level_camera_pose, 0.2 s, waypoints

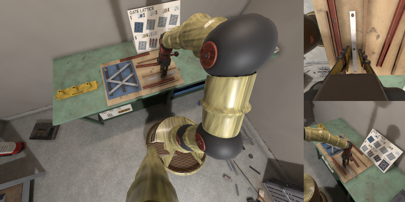R 84 662 493, 1 100 1, -33 0 94, 28. Base. Camera 714, 0 93 36, 100 0 0
R521666373501600501467500594028 B500500500

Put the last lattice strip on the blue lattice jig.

R521668373
